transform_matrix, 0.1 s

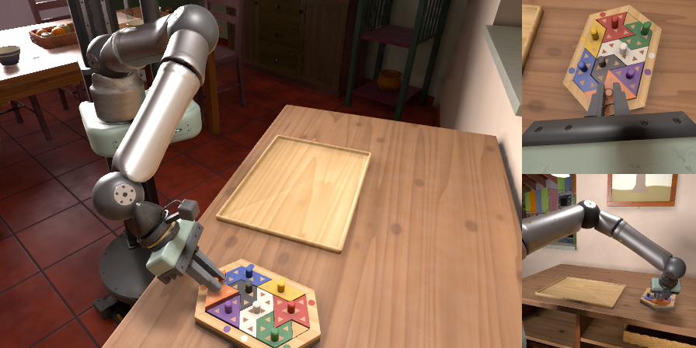R 693 13 53, 40 51 -76, 79 -61 0, 12. Base. Camera 1128 -126 593, -73 39 -57, 47 88 0
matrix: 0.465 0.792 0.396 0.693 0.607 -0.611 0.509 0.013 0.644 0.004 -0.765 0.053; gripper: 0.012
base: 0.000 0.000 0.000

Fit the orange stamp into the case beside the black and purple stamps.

matrix: 0.464 0.792 0.397 0.693 0.607 -0.611 0.509 0.013 0.645 0.004 -0.764 0.047; gripper: 0.000
